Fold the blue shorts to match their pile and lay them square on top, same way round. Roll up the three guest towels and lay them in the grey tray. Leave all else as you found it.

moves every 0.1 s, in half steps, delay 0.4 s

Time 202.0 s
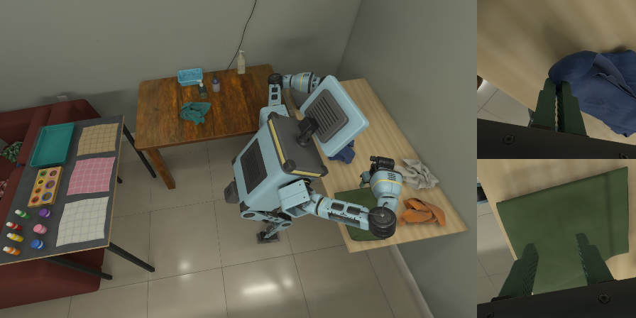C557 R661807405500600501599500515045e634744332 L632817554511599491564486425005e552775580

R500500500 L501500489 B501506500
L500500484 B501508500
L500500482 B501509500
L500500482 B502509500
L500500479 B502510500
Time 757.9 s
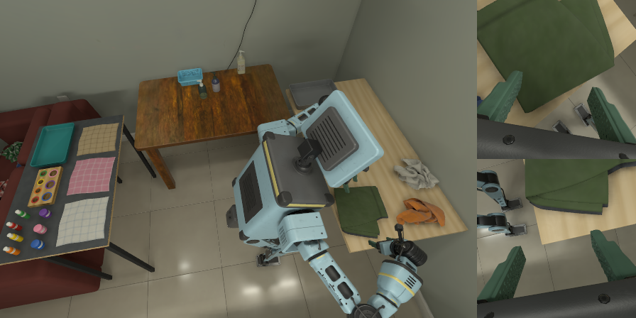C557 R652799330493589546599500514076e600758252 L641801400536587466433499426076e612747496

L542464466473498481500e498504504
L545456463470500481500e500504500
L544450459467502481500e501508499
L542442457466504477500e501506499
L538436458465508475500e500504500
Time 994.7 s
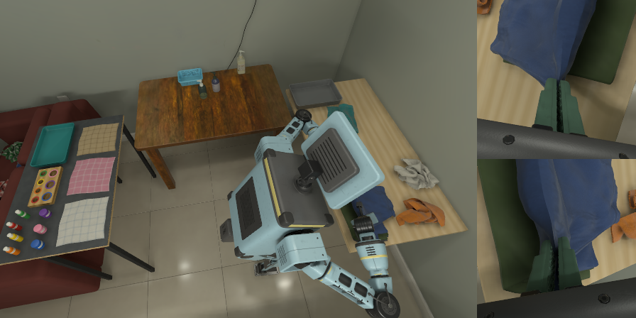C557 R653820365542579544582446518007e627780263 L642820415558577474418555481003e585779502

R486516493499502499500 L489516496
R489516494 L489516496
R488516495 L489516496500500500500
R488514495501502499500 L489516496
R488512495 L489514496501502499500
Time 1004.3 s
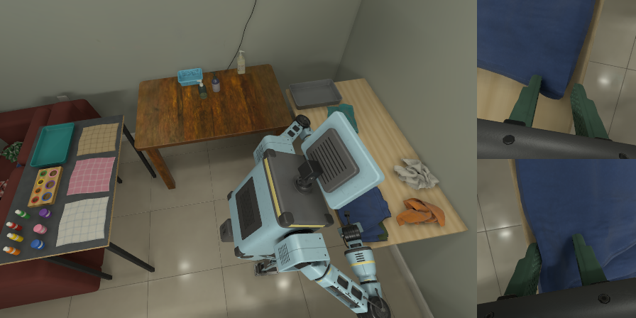C557 R638840359531586541590460517037e622789259 L629839410544585471410541483035e584789500

R502486496498500513500 L498486504498500513500
R502484496499500511500 L500486506496500511500
R502484496498500510504 L502484506498500510504
R502484496498500510500e506482500 L501484504498500510500
R503486497498500507500e506482500 L500486503498500507500
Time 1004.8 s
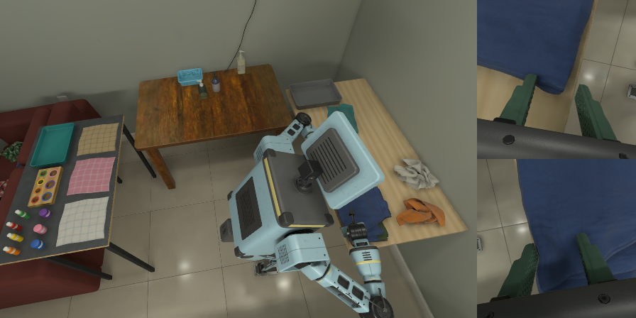C557 R638837358521590538594471517046e623786260 L628837411534589469406530483046e585784501

R503494497500500503500
R500498500 L501498501
hold
hold
hold
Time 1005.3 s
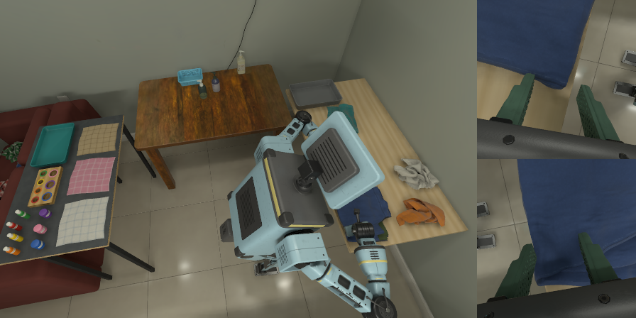C557 R639833357513592537596479518050e624782260 L628833412526591467404521482050e585781502

hold
hold
L500502500
hold
L500500500501500501500
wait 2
R500496500 L500496500
R503482500e491508502 L503482500499500499500e490508498
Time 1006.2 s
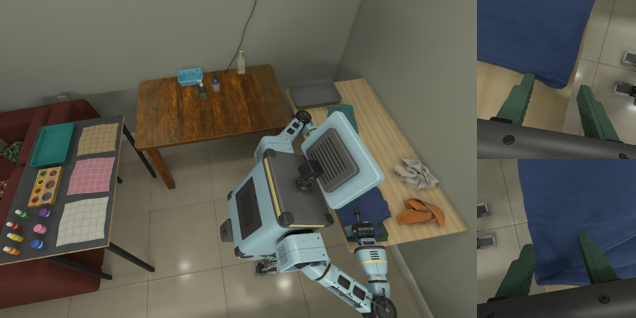C557 R639833357513592537596479518050e624782259 L629833412526591467404521482050e585781502

R503462500e484504503 L503464500e482506495
R503450500500500497500e483488505 L501450501500500497500e482492492
R501444499e484480506 L500442500e486484491
R501448499e486474505 L500448500e486476491
R500458500e484468503 L500460500e486472491
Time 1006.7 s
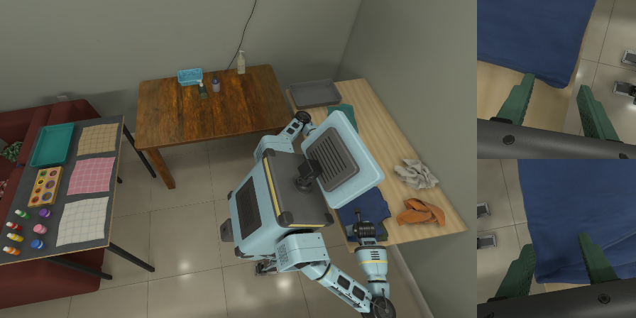C557 R639830357513592537596479518050e623783260 L629830412527591467404522482050e584782501

R500460500e483466505 L500462500e484470490
R500460500e480466504 L500460500e482468489
R499464499e477466504 L500462500e481468487
R499468499e476468506 L499466499e478472487
R497480500e471474507 L497480500e475476484
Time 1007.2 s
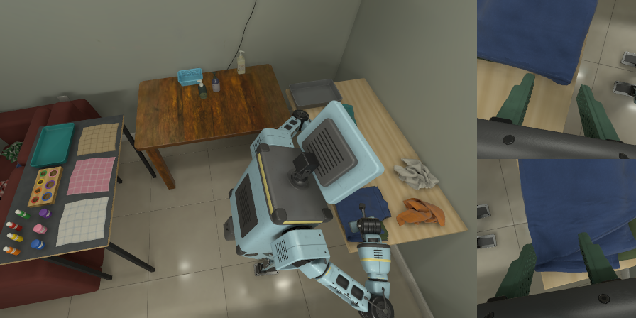C557 R639815357514592538596478518050e619776261 L629816412528590467404523482050e580776499

R497498500500500503500e475490508 L497498500500500503500e477492486
R497508500498500504500e488504505 L497508500e489506491
L497510500500500503500
hold
L503490500
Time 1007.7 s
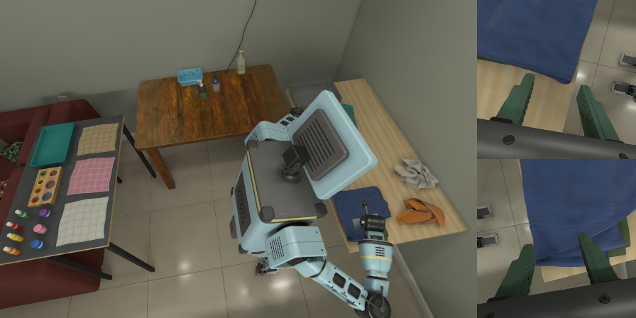C557 R639807357514592538596478518050e612767262 L629807412527590467404523482050e575768496

hold
R500498497501502501500
R503498495504506504500
R505498490505508506500
R504500489505508509500
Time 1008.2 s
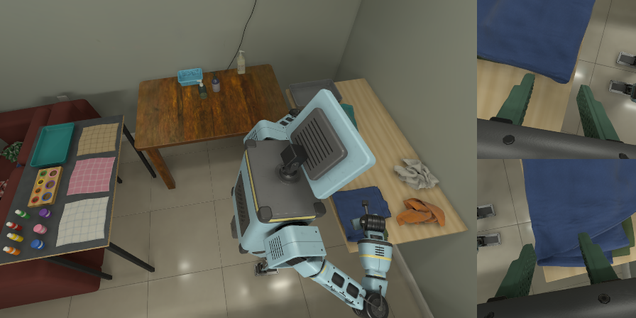C557 R639808357512592537596480518050e611768263 L629808412526591467404521482050e573769494

R504500489505508509500
R503500492505508509497
R505500490506510510497
R505500490506510510500
R504500489506510510500
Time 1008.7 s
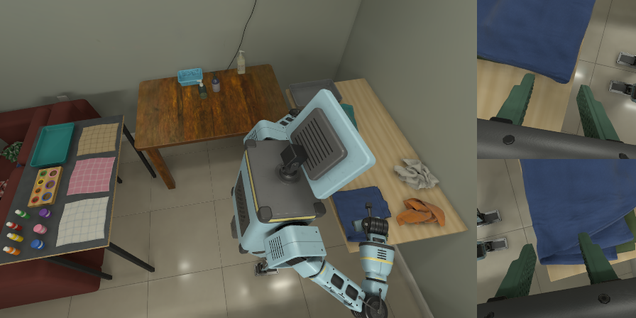C557 R640808355509591540598485511050e609768261 L629808412526591467404521482050e573769494

R504500489506510510500
R505502488506510510500
R506502489506510510500
R506502489508512512500
R506504489508512512500
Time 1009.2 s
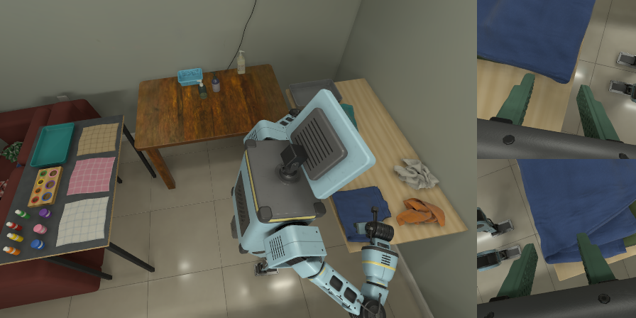C557 R641809352504590544600494501047e607768258 L629808412526591467404521482050e573769494

R507506486508512512500
R507504486508512512497
R507502486508512512500
R505504488509512513500
R506506489509514513500
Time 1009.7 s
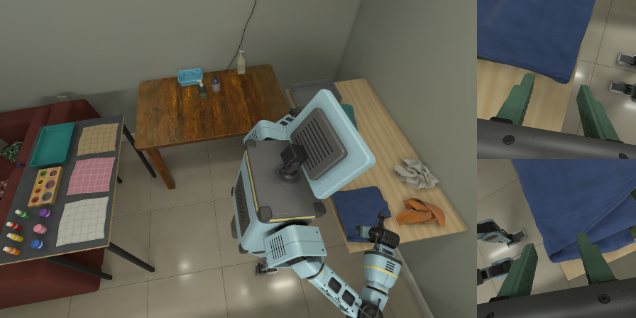C557 R642810349499586550599507489047e604769254 L629808412526591467404521482050e573769494

R508506488508514515500
R508506488508512515500
R508508488509514513500
R508506488509514513497
R508506485509514513500
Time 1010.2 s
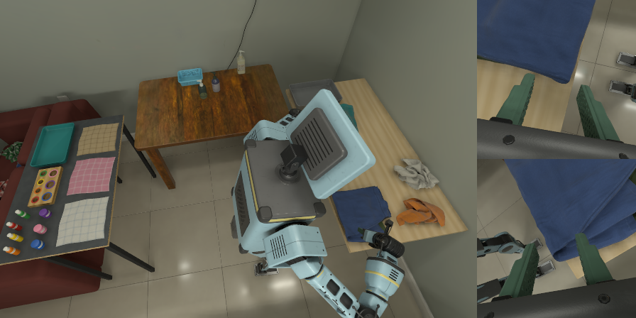C557 R644811346496582557596519479044e601770252 L629808412526591467404521482050e573769494

R509508486509514513500
R508508488508514515500
R508508488509514516500
R511508488510514515500
R509508489509514513500
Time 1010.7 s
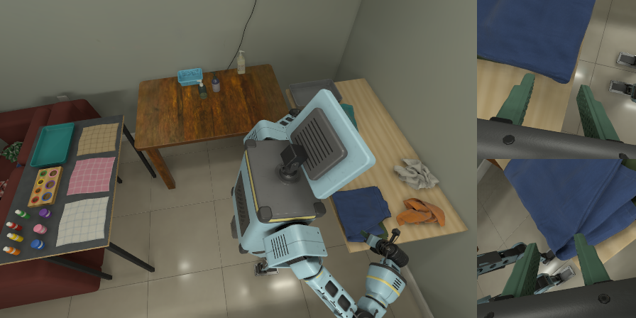C557 R646813342493576564589534469041e598771250 L629808412526591467404521482050e573769494

R508508488508514515497
R509508486509514516500
R511510488510514515500
R511510488509516513500
R509510489508516515500
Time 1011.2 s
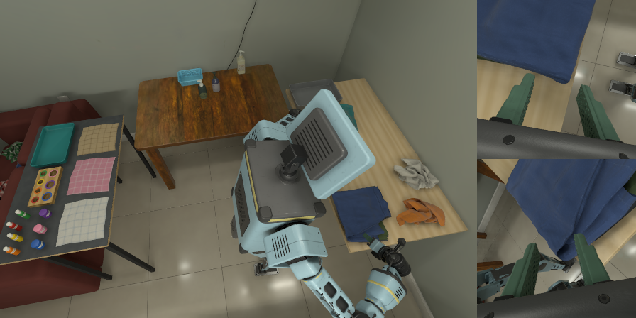C557 R649815339491569571578549461041e596773249 L629808412526591467404521482050e573769494

R511510488508514515500
R509510489509514513500
R509512489509514513500
R511514488509514513497
R510514491509514513500
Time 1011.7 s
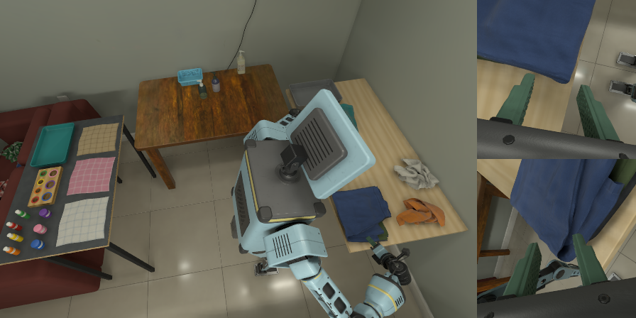C557 R652818335492562578564563456038e593775248 L629808412526591467404521482050e573769494

R510514491508514515500
R510514491508512515500
R509516489509512513500
R510516491509512513500
R510516491508512512500
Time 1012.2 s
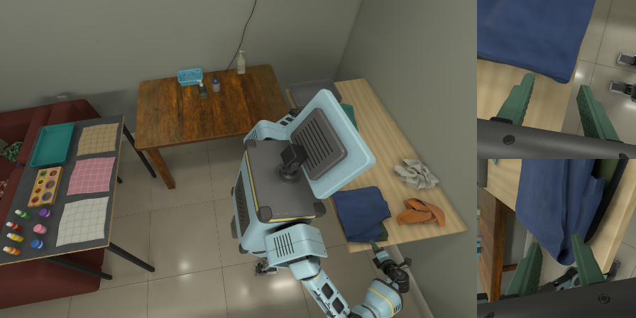C557 R655821332496554584548575454035e591777248 L629808412526591467404521482050e573769494

R509518492508512512500
R510516491508514512500
R510516491506512513500
R509516492506512513497
R509516492508512512500
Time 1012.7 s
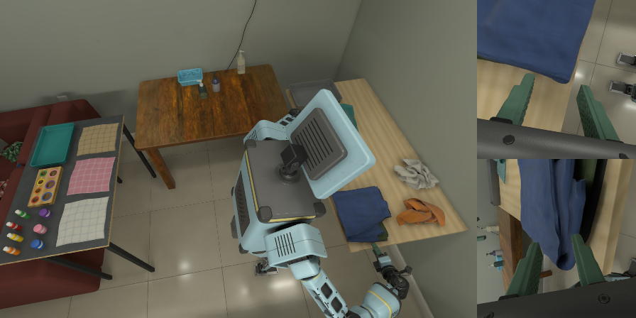C557 R657826330499547588533583455035e590780249 L629808412526591467404521482050e573769494

R509516492506510510500
R507516493506510510500
R507516493506510510500
R509516492505510509500
R510514494505510509500
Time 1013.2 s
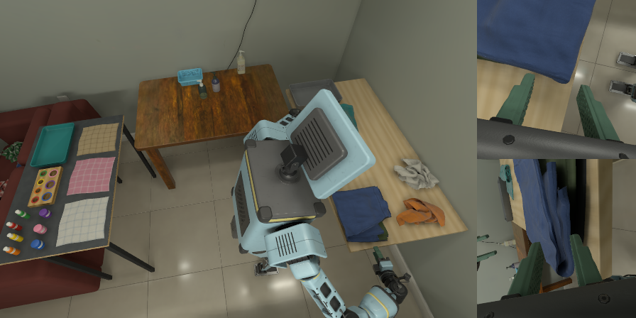C557 R660830327504541591517589459032e589783251 L629808412526591467404521482050e573769494

R509514495505510509500
R506514495505508509500
R506514495505508509500
R507512496505508509500
R506510495504506504500
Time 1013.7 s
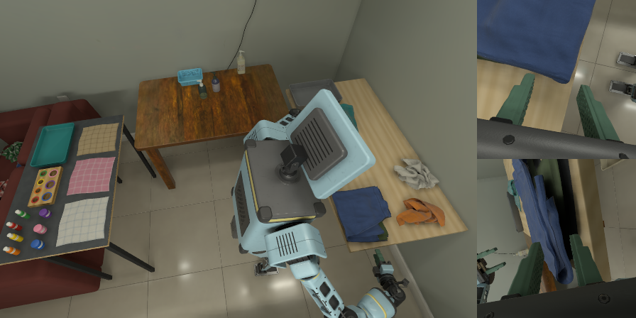C557 R663835326509537592505593463032e589786253 L629808412526591467404521482050e573769494

hold
R500500500500500500500
hold
hold
hold
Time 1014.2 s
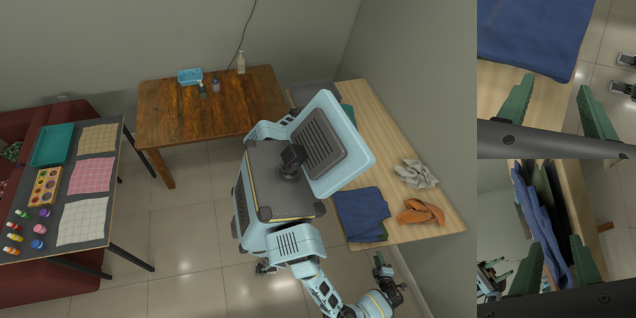C557 R664838324513534593496594466032e588789255 L629808412526591467404521482050e573769494

R501502504
R504502510
R503504513501498501500
R503504513
R505506514501498499500
R503506516501498499497
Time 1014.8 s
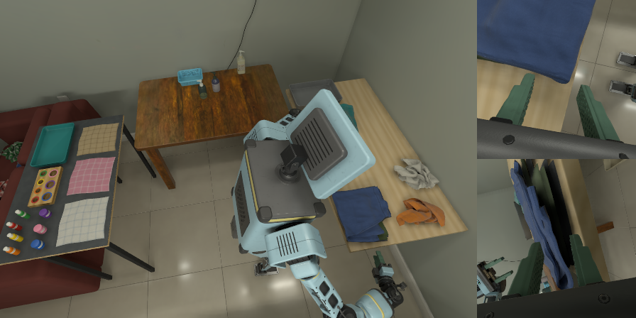C557 R664838325513534593496594466032e588789255 L629808412526591467404521482050e573769494

R505506517
R505504517501498501500
R503504519
R505504517500498500500
R506504519500498500500
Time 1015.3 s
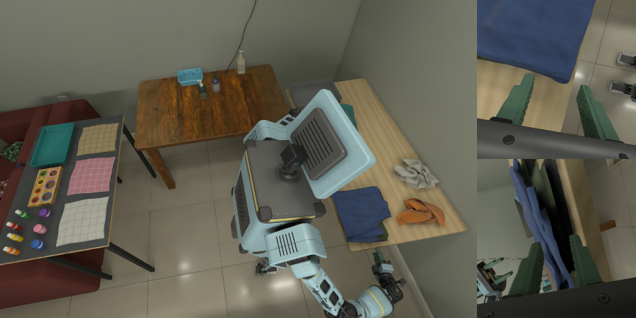C557 R665839329511533594497595468029e591790259 L629808412526591467404521482050e573769494

R504502520503498500500
R504502520503498500500
R504500520500496500500
R504500520500496500500
R504500520
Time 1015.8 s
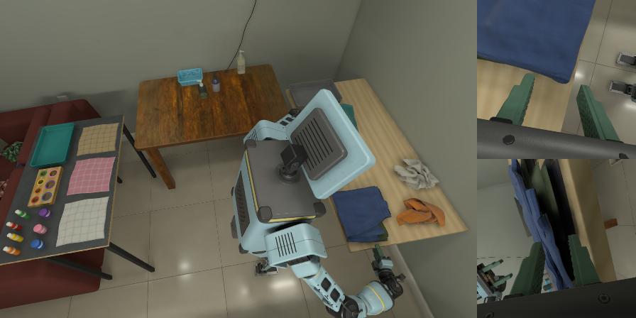C557 R667840334509532594497595468029e593792263 L629808412526591467404521482050e573769494

R504500520500498500500
R505500517500496500500
R503500516500496500500
R502500517
R503496513
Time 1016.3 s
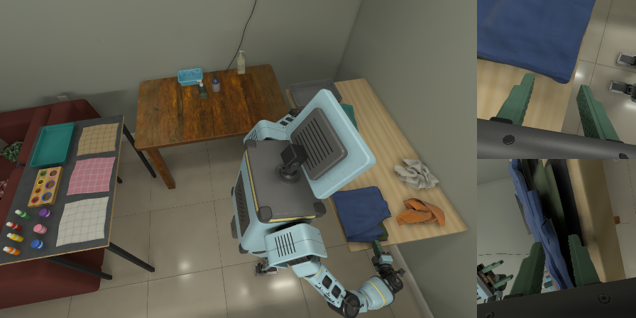C557 R668840340506531595498595469029e596793267 L629808412526591467404521482050e573769494

R502492511500500500497
R504490510
R502492509
hold
hold
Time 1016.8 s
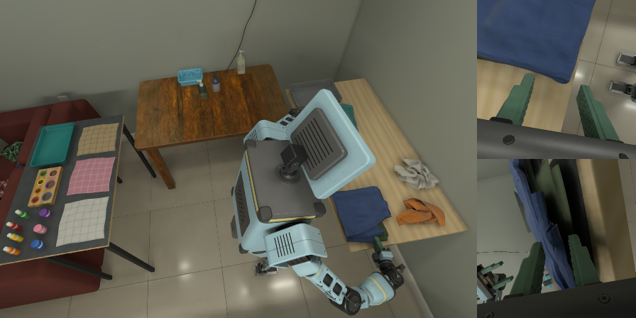C557 R669840344504531595498595469029e598793271 L629808412526591467404521482050e573769494

R500500500
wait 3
R500498500500500500491
hold
R500500500
hold
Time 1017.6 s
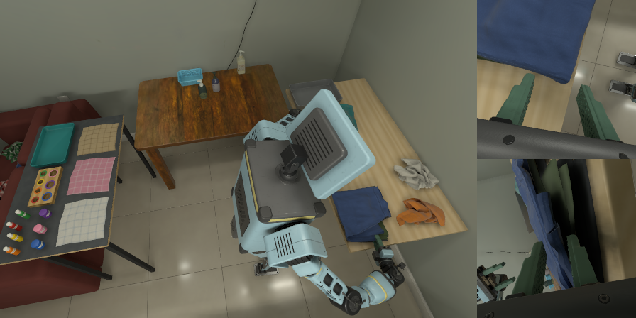C557 R669839346504531595498595469026e599792271 L629808412526591467404521482050e573769494

R500500500500500500492
R500500500500500500492
R500500500500500500495
hold
hold
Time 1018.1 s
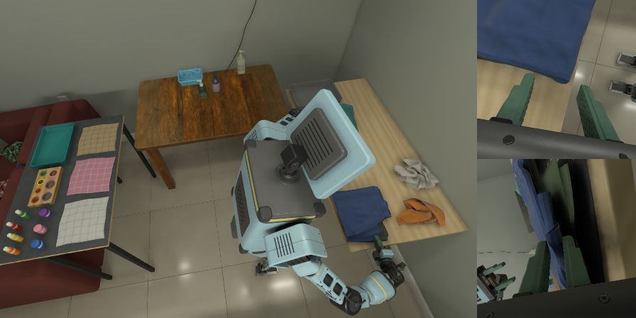C557 R669838346504531595498595469007e599792271 L629808412526591467404521482050e573769494

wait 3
R503500500
R507500502
R508500503
R507502502
R508502501
R510500502
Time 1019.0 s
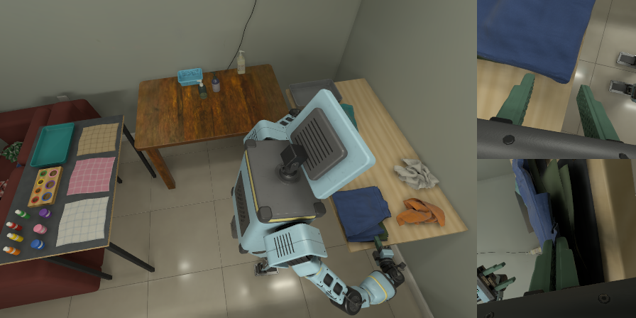C557 R669838346504531595498595469003e599792271 L629808412526591467404521482050e573769494

R511500501
R511500501
R513500502
R511500504
R511500501
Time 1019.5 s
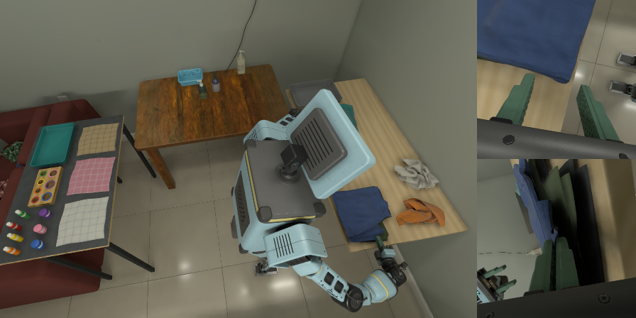C557 R672839346504531595498595469003e601792273 L629808412526591467404521482050e573769494

R511500501
R510502502
R510502502
R511500501
R510500502
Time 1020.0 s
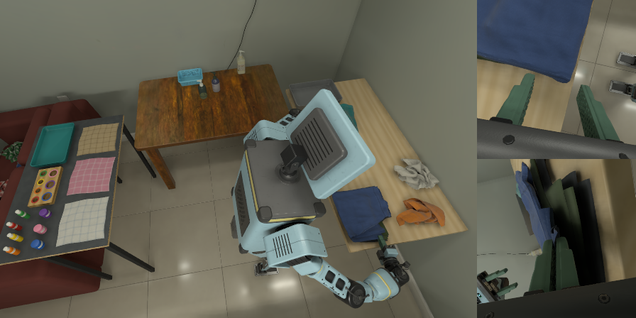C557 R675839346504531595498595469003e603791277 L629808412526591467404521482050e573769494

R507500502
R506500500
R506500500
hold
hold
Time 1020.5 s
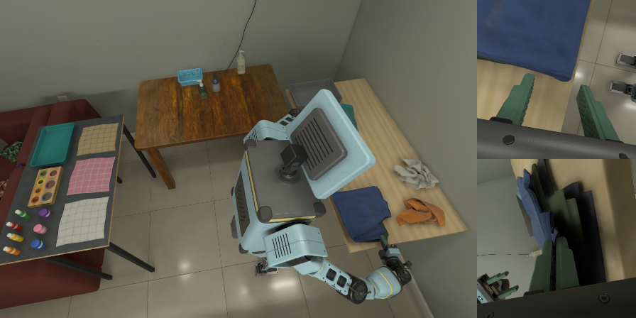C557 R677839347504531595498595469003e606790280 L629808412526591467404521482050e573769494

hold
hold
hold
R501502501
R501504504
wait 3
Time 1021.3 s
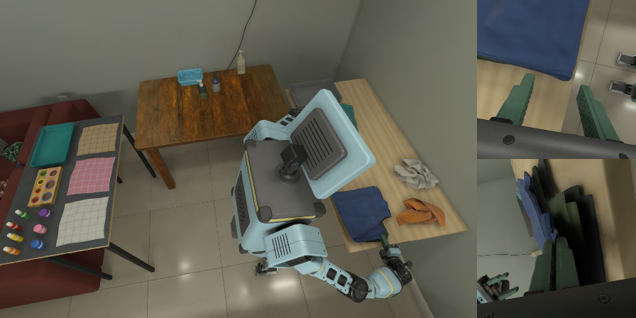C557 R678839347504531595498595469003e607790281 L629808412526591467404521482050e573769494

R500502500501500499522
hold
R500500500500500500500
hold
hold
R500502500
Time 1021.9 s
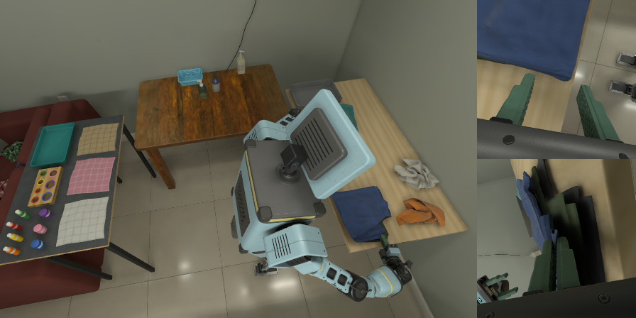C557 R678839348504530595499595470018e607790283 L629808412526591467404521482050e573769494

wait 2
R500502494
R499504487
R500506484
R498506483499500501503
R498504480
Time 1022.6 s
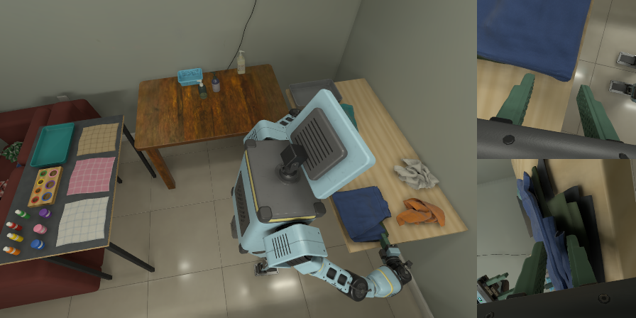C557 R678839348504530595499595470024e607790282 L629808412526591467404521482050e573769494

R499502477
R499500477
R499498477
R500498479
R498498480500500500503
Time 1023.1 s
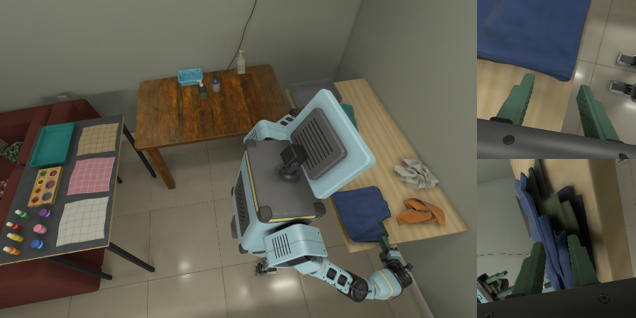C557 R678840344504531595499595469027e607790282 L629808412526591467404521482050e573769494

R500494482
R498494483
R498496483
R498496486
hold
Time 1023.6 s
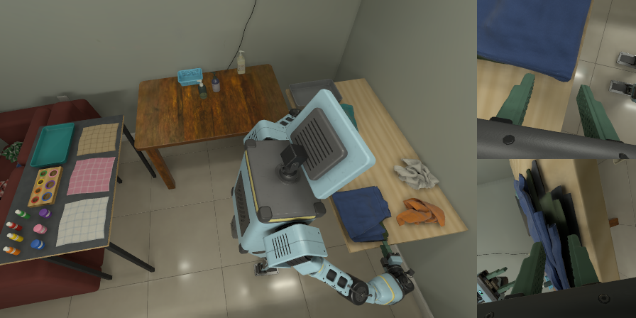C557 R678840338504531595498595469028e606789279 L629808412526591467404521482050e573769494

hold
hold
hold
R497488497497498497503 L501496501499500501500
R495476494496496493504 L504492504496502501503
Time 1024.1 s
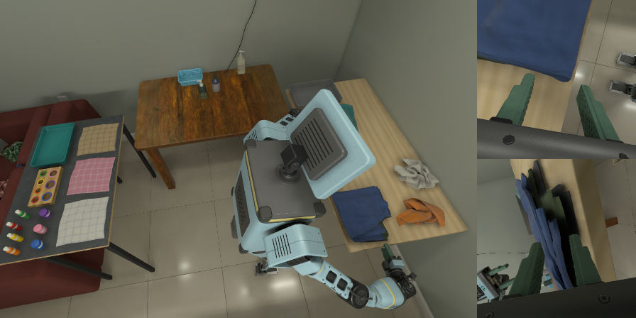C557 R677839334504531595498595469030e606788276 L629808412526591467404521482050e573769494

R493470493496496490500 L505488506493502501500
R492470494496496490500 L504490504493502504500
R492468494495498491500 L504490504494502502500
R493468495495498491504 L505488506493502501500
R493468495495496488500 L505490506491502502500
R493468495495494488500 L504490504491502502503
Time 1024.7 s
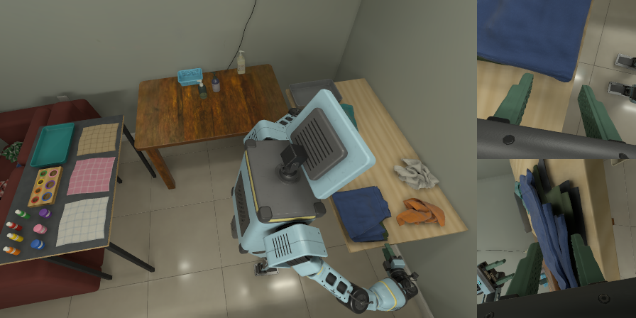C557 R676835333503533594504594467034e604787271 L629807413525590464404520482053e572768495

R493470498497494487500 L502490506493502501500
R493470501497492484503 L504490507494502502500
R492472499495490483500 L504490507494502502500
R493470501495490483500 L504490507493502501500
R491470502495490483500 L502490509493502501500
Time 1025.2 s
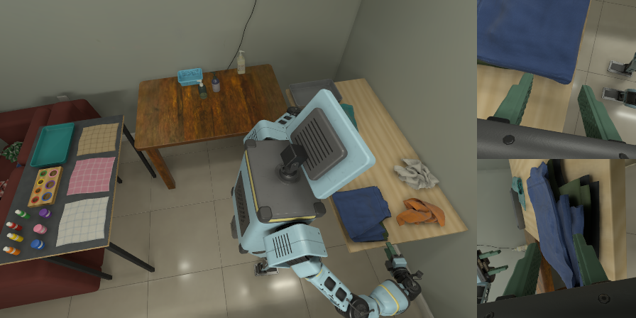C557 R674826331504537593514592463038e600784262 L631804414522588457403516483054e571767497

R491472505495488483504 L502490509491502502500
R491472505495488483500 L502490509491500502500
R493472507497488481500 L502490509493500501503
R491472508497488481500 L501490510493502501500
R491474508496488480504 L501492510491502502500
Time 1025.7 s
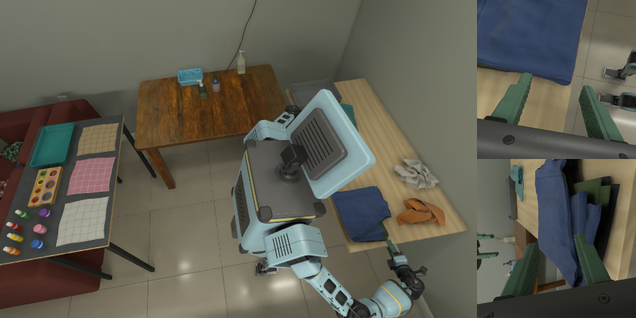C557 R672818332502540591532586461041e599781257 L632801416520585451402514484056e568766499

R492474509496488480500 L501492510491502502500
R492474509496488480500 L501490510493502501500
R491474511496488480500 L502490511493500501500
R491476511496488480504 L501492510491500502500
R492476512496488480500 L501492510491502502500
